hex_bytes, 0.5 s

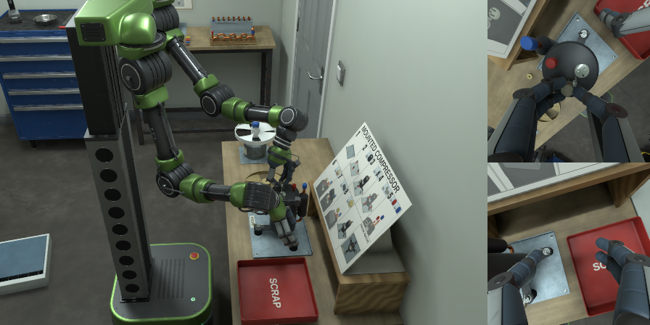R 166 1036 1051, 50 87 -6, -12 0 -99, 82, tips 0 -50 146, 12 48 147, -12 49 147. L 135 969 1222, 10 100 1, -77 8 -63, 8, tips 0 13 144, 12 -12 146, -12 -11 146. Base. Camera 2017, 0 59 81, 100 -1 0

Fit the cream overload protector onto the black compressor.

80080080080080080059580080080080080080080080080080580882B7E37FE7FEFFF80080780D80080F7F28007F780D800800800
